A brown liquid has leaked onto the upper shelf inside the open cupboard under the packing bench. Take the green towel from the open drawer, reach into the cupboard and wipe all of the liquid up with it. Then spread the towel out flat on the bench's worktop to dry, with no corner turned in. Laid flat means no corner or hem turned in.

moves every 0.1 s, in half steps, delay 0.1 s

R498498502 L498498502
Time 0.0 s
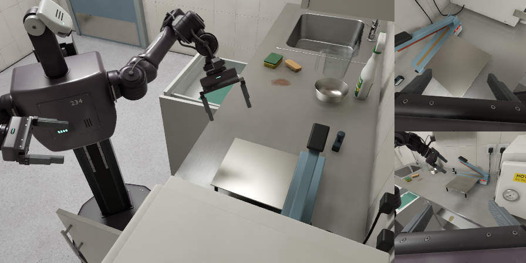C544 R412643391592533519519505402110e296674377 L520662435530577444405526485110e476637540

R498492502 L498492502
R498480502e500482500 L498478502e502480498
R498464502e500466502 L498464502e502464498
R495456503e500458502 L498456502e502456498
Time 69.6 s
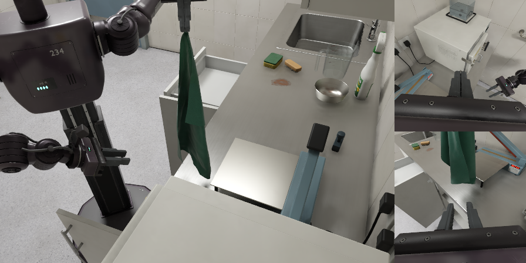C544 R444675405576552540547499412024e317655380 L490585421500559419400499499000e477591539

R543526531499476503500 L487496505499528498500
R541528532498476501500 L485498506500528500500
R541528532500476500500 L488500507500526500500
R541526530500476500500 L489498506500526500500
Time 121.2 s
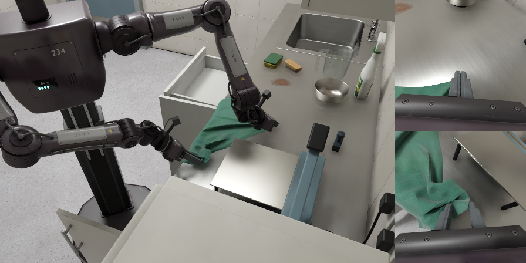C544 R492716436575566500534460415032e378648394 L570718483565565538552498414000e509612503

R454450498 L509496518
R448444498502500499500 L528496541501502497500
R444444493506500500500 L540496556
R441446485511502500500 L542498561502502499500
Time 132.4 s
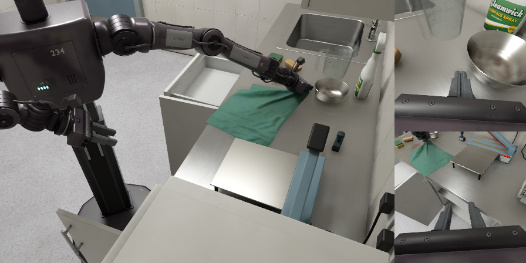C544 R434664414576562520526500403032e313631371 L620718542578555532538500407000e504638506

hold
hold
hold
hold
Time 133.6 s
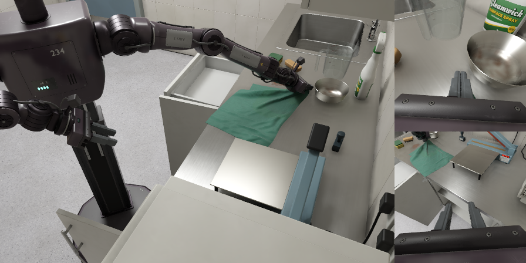C544 R434664414576562520526500403032e313631371 L620718542578555532538500407000e504638506

hold
hold
hold
hold
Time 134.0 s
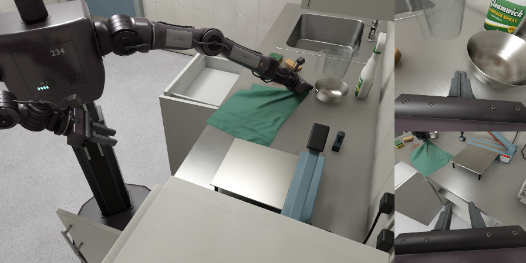C544 R434664414576562520526500403032e313631371 L620718542578555532538500407000e504638506

hold
hold
hold
hold
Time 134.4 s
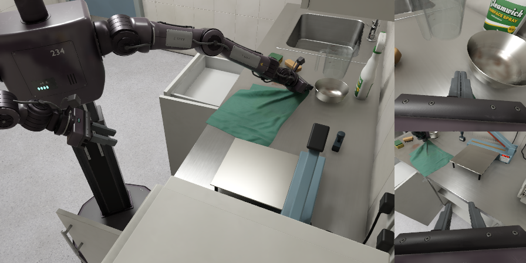C544 R434664414576562520526500403032e313631371 L620718542578555532538500407000e504638506

hold
hold
hold
hold
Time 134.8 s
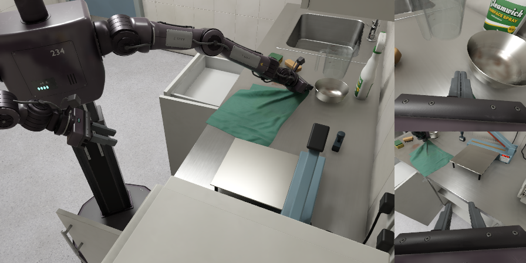C544 R434664414576562520526500403032e313631371 L620718542578554532538500407000e504638506

hold
hold
hold
hold
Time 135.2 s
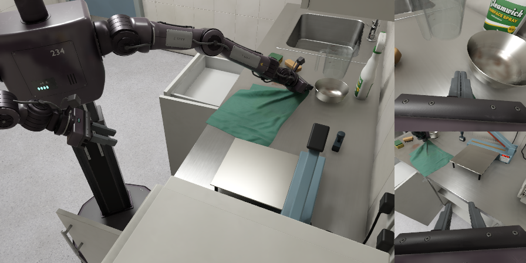C544 R434664414576562520526500403032e313631371 L620718542578554532538500407000e504638506

hold
hold
hold
hold
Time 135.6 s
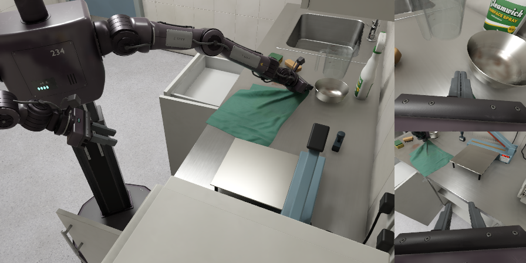C544 R434664414576562520526500403032e313631371 L620718542578554532538500407000e504638506

hold
hold
hold
hold
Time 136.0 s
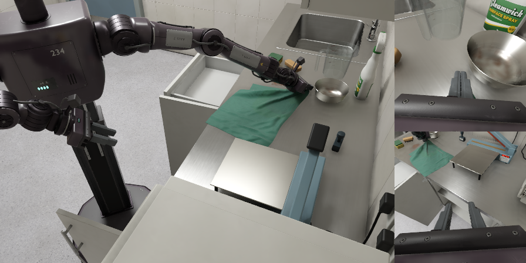C544 R434664414576562520526500403032e313631371 L620718542578554532538500407000e504638506

hold
hold
hold
hold
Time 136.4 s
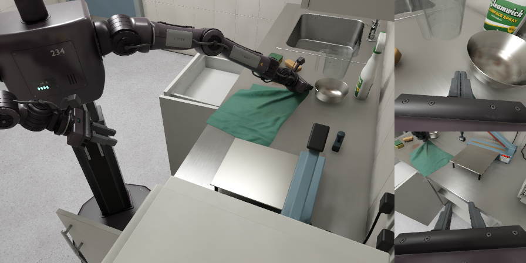C544 R434664414576562520526500403032e313631371 L620718542578554532538500407000e504638506

hold
hold
hold
hold
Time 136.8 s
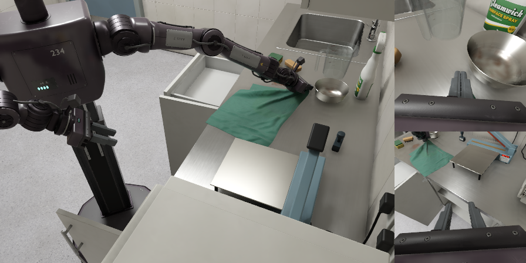C544 R434664414576562520526500403032e313631371 L620718542578554532538500407000e504638506

hold
hold
hold
hold
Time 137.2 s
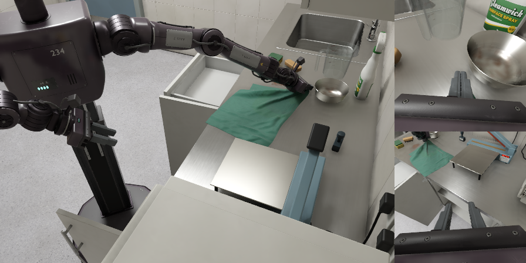C544 R434664414576562520526500403032e313631371 L620718542578554532538500407000e504638506

hold
hold
hold
hold
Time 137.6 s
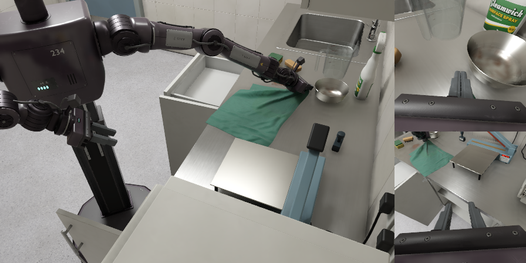C544 R434664414576562520526500403032e313631371 L620718542578554532538500407000e504638506

hold
hold
hold
hold
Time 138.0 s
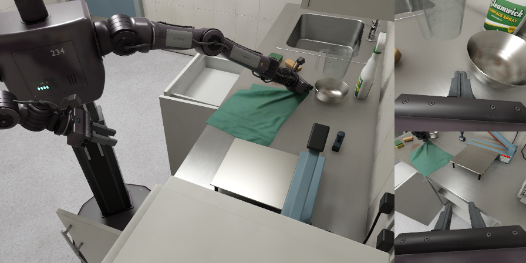C544 R434664414576562520526500403032e313631371 L620718542578555532538500407000e504638506

L494500500500500500528
hold
hold
hold
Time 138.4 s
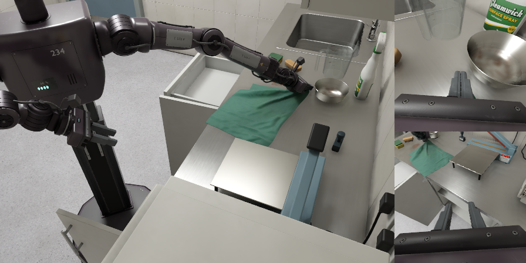C544 R434664414576562520526500403032e313631371 L620718542578554532538500407000e504638506

hold
hold
hold
hold
